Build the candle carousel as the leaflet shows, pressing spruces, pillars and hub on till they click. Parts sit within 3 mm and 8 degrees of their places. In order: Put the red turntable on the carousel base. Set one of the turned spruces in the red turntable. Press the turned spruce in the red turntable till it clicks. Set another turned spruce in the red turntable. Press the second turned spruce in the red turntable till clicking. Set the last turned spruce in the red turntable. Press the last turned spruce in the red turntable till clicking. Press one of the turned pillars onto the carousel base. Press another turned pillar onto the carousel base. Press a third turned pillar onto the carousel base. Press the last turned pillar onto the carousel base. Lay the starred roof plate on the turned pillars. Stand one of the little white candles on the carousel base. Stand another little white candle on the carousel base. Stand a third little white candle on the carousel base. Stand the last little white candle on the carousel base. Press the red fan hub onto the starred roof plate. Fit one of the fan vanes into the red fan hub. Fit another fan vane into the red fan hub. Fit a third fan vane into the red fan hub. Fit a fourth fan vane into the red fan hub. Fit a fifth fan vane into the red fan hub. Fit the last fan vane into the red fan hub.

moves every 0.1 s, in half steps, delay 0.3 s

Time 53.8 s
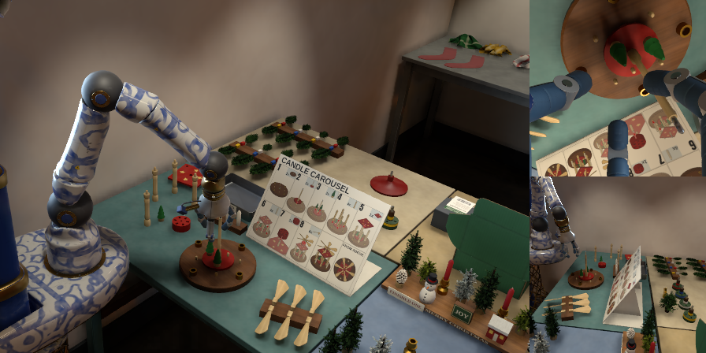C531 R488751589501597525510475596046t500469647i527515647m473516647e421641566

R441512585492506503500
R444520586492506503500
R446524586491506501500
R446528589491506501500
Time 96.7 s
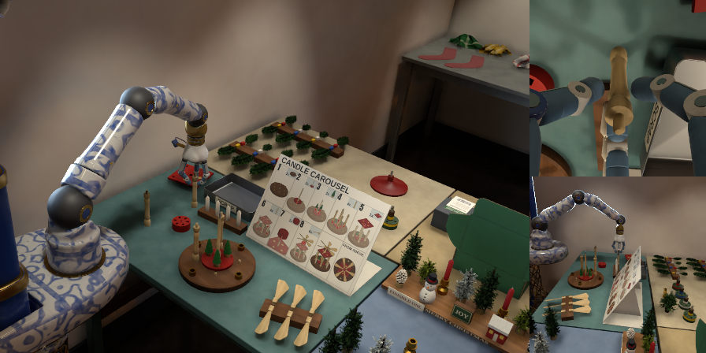C531 R464774689499600499588501547024t500480646i517510647m483509647e429675625

Rt500506500i495498500m505497500
Rt500504500i499500500m501499500
Rt500514492i482489488m518489488
Rt500527481i467480471m534480470
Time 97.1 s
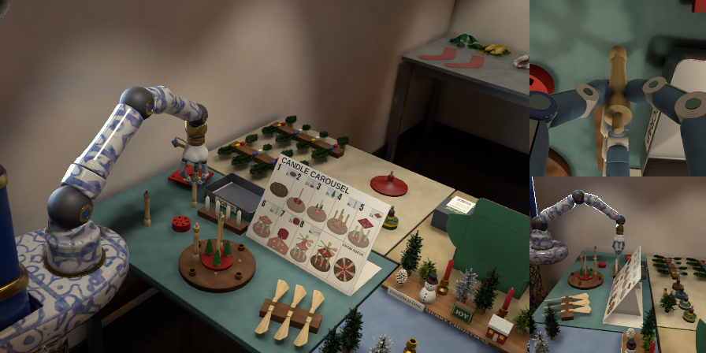C531 R464774689499600499588501547013t500485647i513507647m488507647e429675625

R500498500t500535472i459476455m542476454
R500490500t500533473i460477456
R500480500t500532474i460477457m540477456
R500464500t500532475
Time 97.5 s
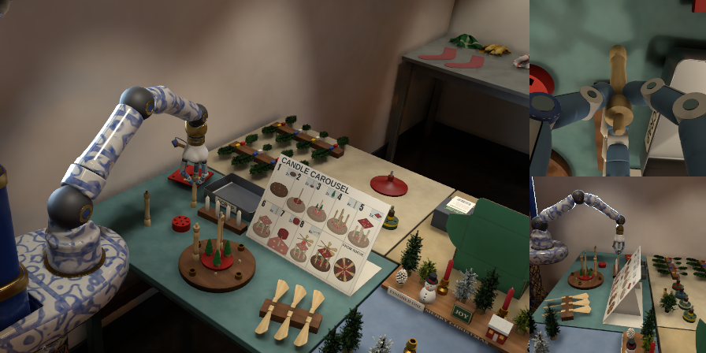C531 R464774689499600499588501547008t500488646i511506646m490506646e429675625

R502450499
R507438490
R514430478
R521428458
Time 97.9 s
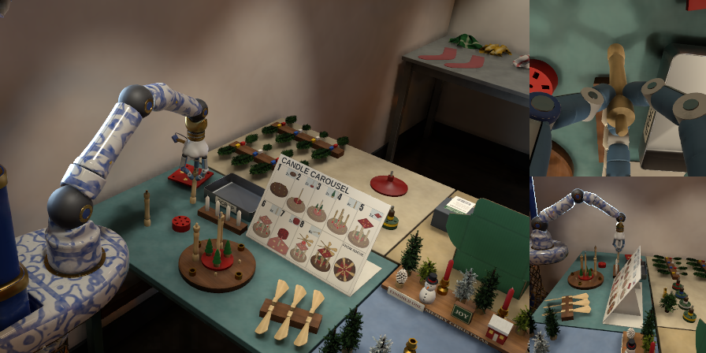C531 R464768690499600499588501547008t500489645i511507646m490507646e429673624

R531430440500498500500
R540434429
R542440422
R543448419
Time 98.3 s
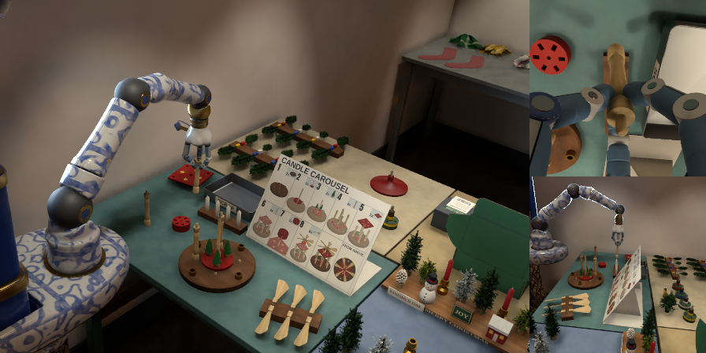C531 R467753683500600500588501547008t500489645i511507646m490507646e428666618

R544454418
R545460415498498501500
R546464414
R546468414
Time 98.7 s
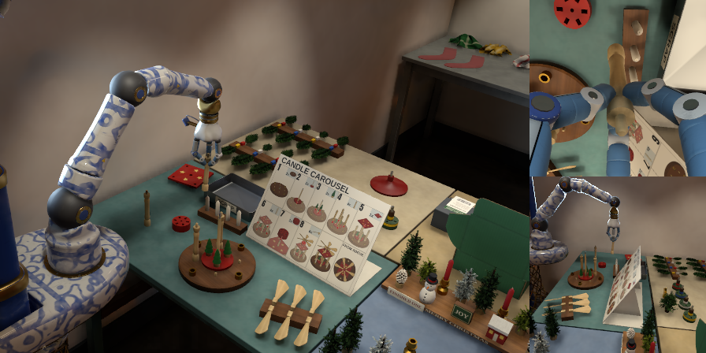C531 R477740666500600500588500547008t500489645i511507646m490507646e428656606

R547472411
R549478410
R550484409
R550492409
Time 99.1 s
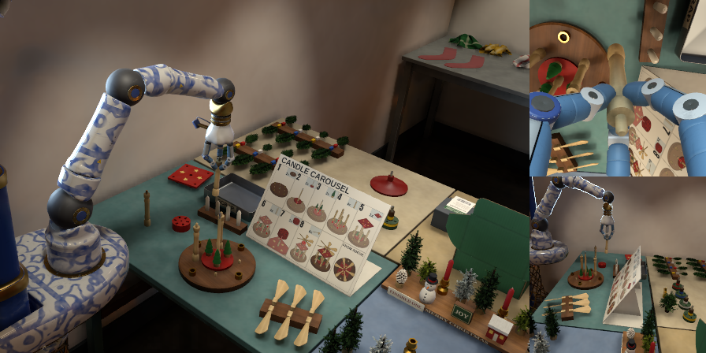C531 R487733647499600500588501548008t500489645i511507646m490507646e428651595

R549500410t500531476m540477455
R546514414499498498500
R541528421
R535542435
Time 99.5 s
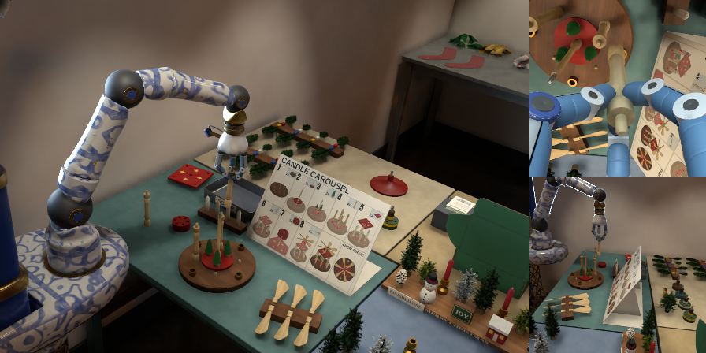C531 R498730627499600500588501548008t500489645i511507646m490507646e430648587

R525556452498500501500
R514570472
R508582484e529516499
R504578492
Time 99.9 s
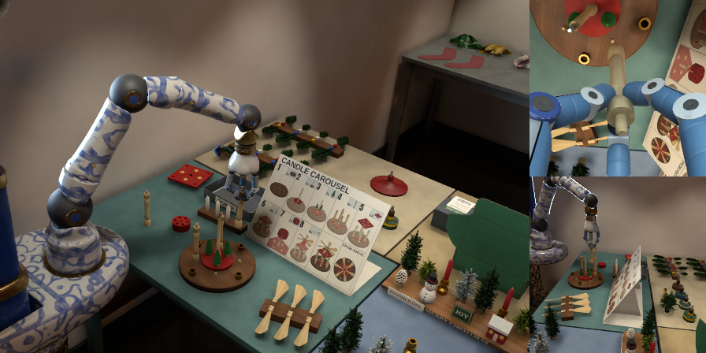C531 R506736612499600500587501549007t500489645i511507646m490507646e434649583

R500566497
R498550501
R498538501
R500524500t500531477i459477456m541478455
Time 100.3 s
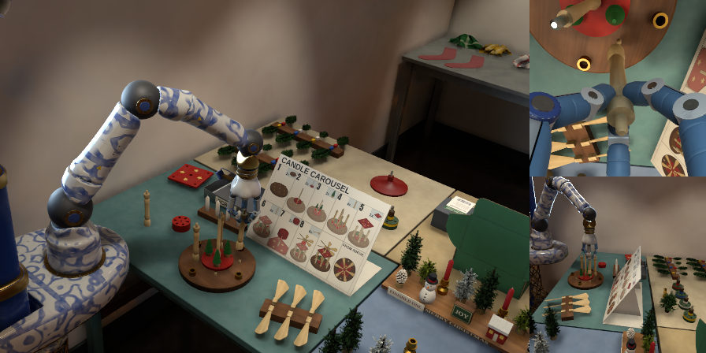C531 R508754608498600500587502549007t500489645i511507646m490507646e440653583

R500512500
R500504500
hold
hold
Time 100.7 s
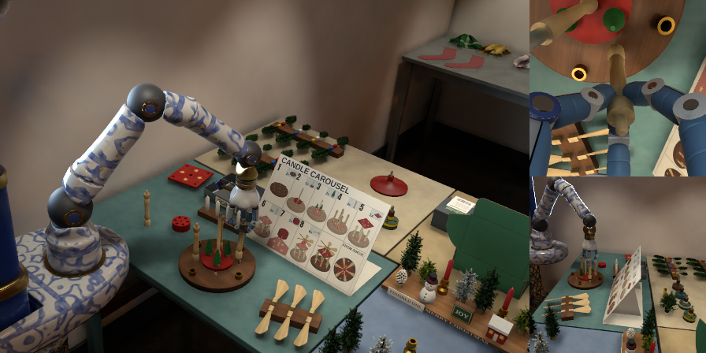C531 R508762608499600500587501549007t500489645i511507646m490507646e444655585

R497504500502500496500
R497508500504500492500
R499506498503500493500
R499504498501500494500
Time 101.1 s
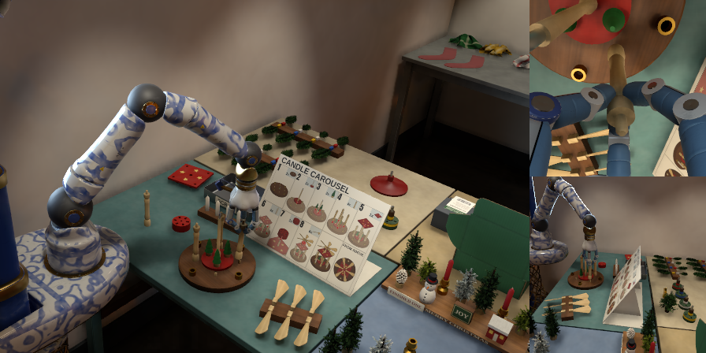C531 R508762608499600500587501549007t500489645i511507646m490507646e444655585

R500506500
R500510500
R500512500
R500510500
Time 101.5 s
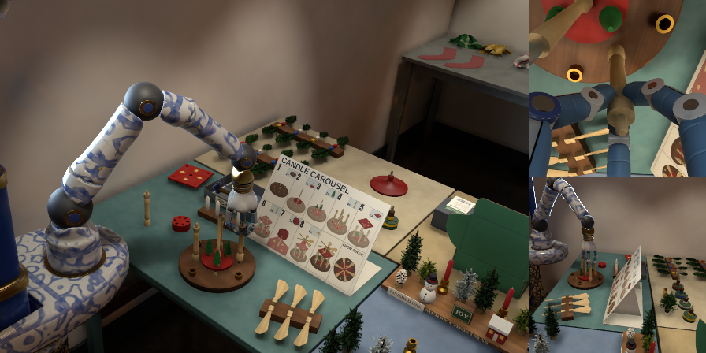C531 R508764608504600501587496549007t500489645i511507646m490507646e442654584

R500508500
R500508500
R500508500
R500506500
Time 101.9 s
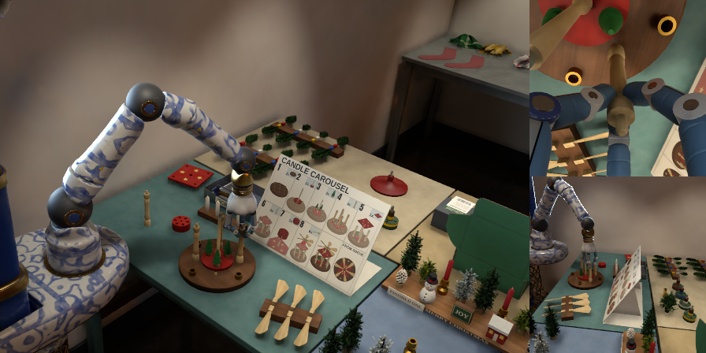C531 R508766608504600501587496549007t500489645i511507646m490507646e443655585

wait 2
R500506500
R500512500t500530478
R500518500
R500524500
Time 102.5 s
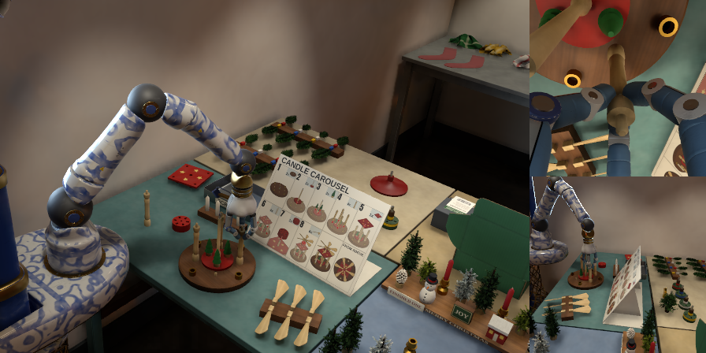C531 R508768608504600501587496549007t500490645i511507646m490507646e444655585

R500528500t500532475i460477458m539476457
R500534500
hold
R500532500
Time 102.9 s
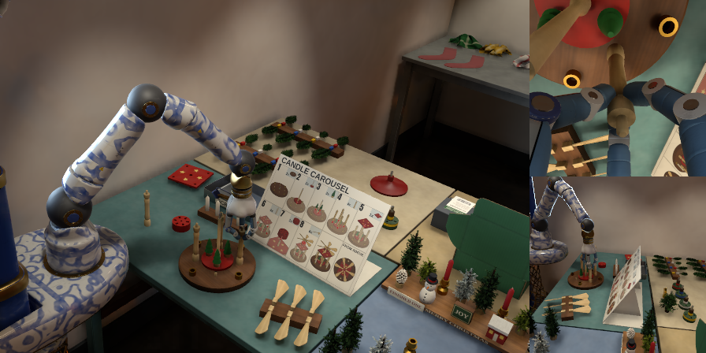C531 R508768608505600502587495549008t500490645i511507645m490507646e444656585

R500524500
R500514500
R500508500
R500502500
R500500500
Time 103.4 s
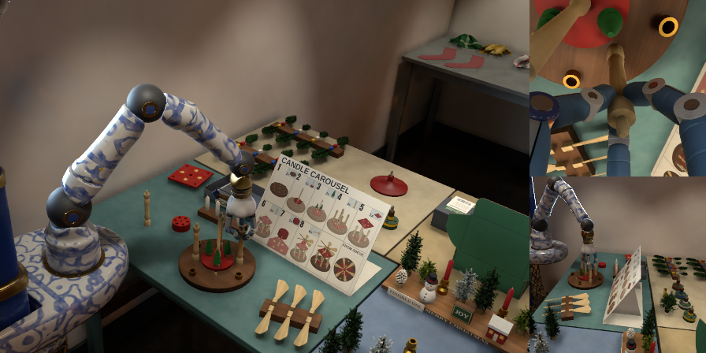C531 R508768608505600502587495549007t500490644i511507645m490507645e444656585

hold
hold
Rt500518489i476486483m524486482
Rt500500499i499500500m501500500
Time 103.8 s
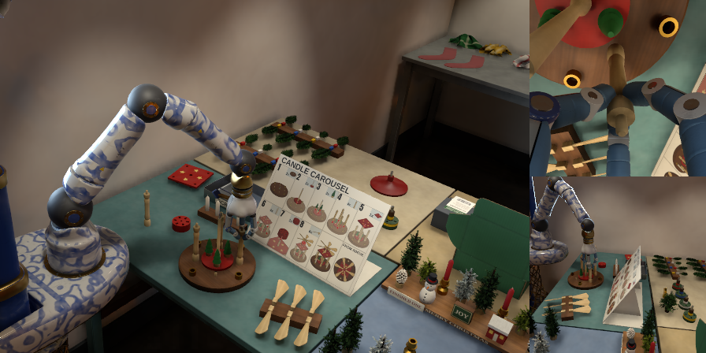C531 R508768608504600502587496549007t500489644i511507645m490506646e444656585

Rt500499500i501500500m499500500
Rt500499500i501501500m499500500
Rt500499499i501501499m499500499
Rt500498499i501501499m499501499
Rt500490501i507504500m491505500
Rt500484502i514508501m484509500
Rt500486502
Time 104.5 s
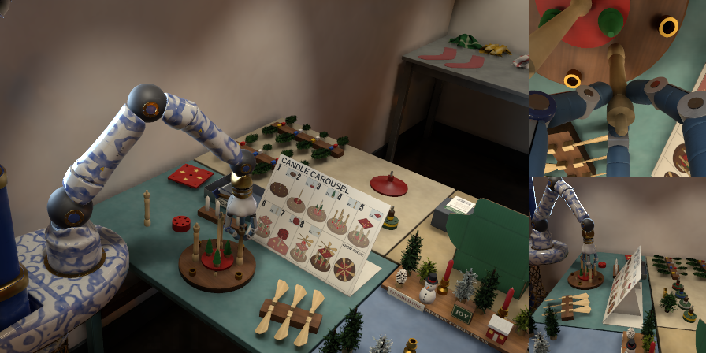C531 R508768608504600501587496549013t500486645i514508646m488508646e444656585

Rm492504501
Rt500497500i503501500
hold
R500496500t500499500
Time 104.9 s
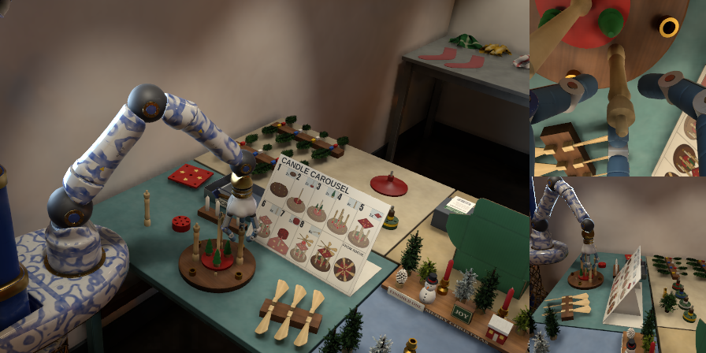C531 R508768608504600501587496549041t500472646i525515646m475515646e444656585

R500486500
R500472500
R500458500
R500440500
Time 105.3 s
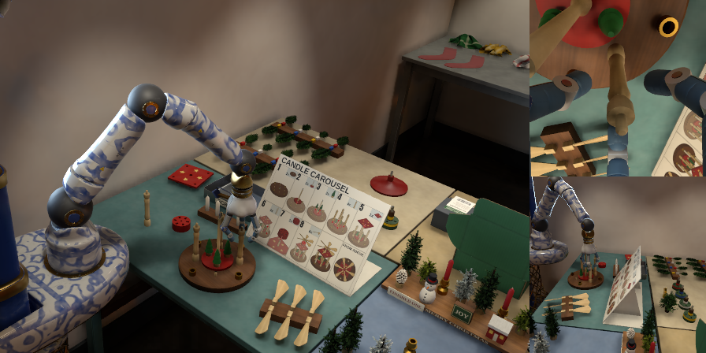C531 R508767608504600501587496549047t500469646i528516646m472516647e444655585

R500424500
R499424498
R497436500
R487452507
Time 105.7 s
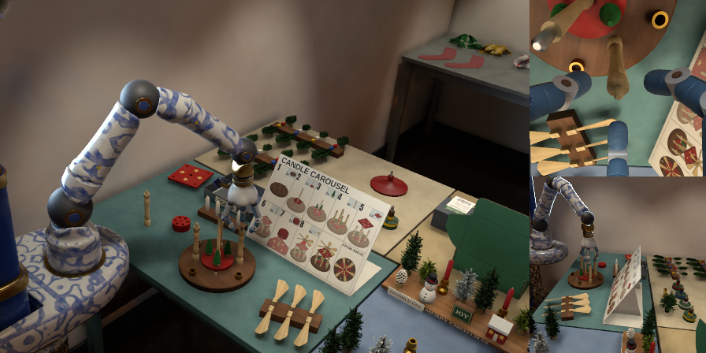C531 R508756608504600502587496549048t500468647i528516646m472516647e440652583

R475464516500500503500
R456476527
R436486541
R420492550
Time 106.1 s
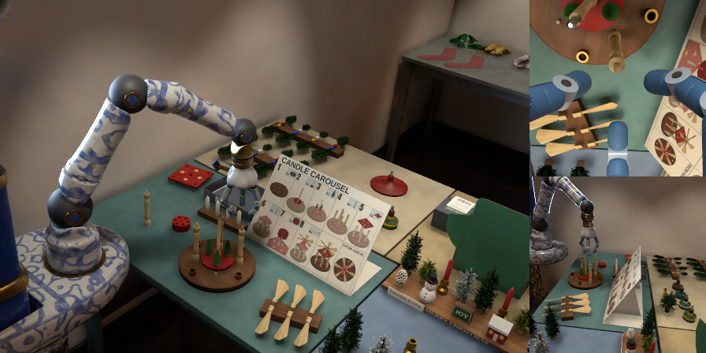C531 R507744608504600502587495549048t500468647i528516646m472516647e434648581

R414500552500502503500
R412506552
R413508553
R411510555500500503500
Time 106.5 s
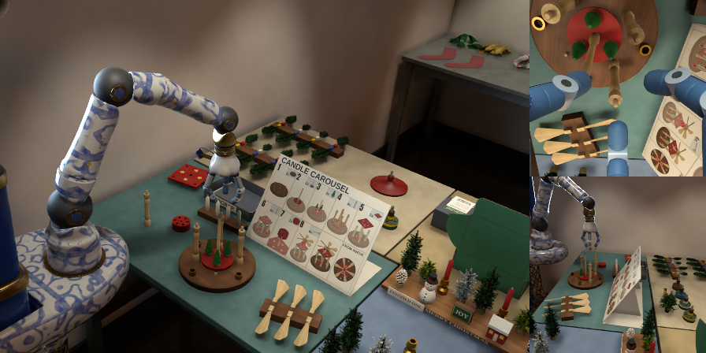C531 R491741618504600501587496549048t500468647i528516646m472516647e425645580

R411512555
R414516552500502503500
R414518552
R414520552500500503500
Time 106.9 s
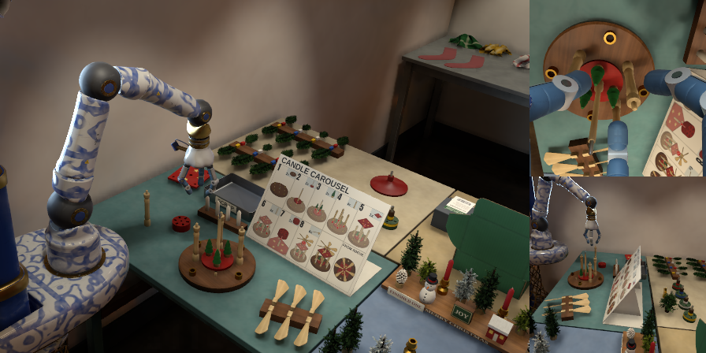C531 R471743630502600500588498548048t500468647i528516646m472516647e417642580

R416522554
R416526554500500503500
R416528551
R422532546502500503500
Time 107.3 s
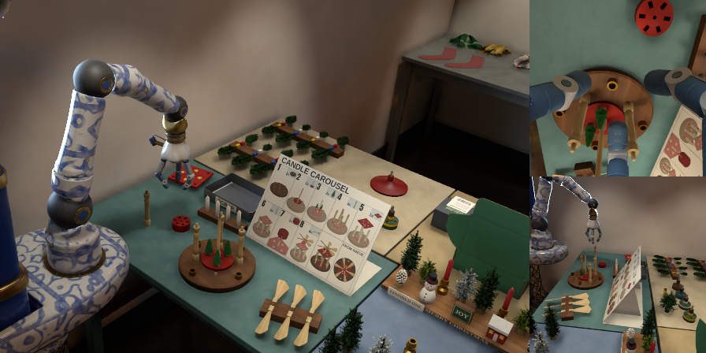C531 R452747641502600499588499548048t500468647i528516646m472516647e412642583

R435532540
R452530530
R468526521
R481522511
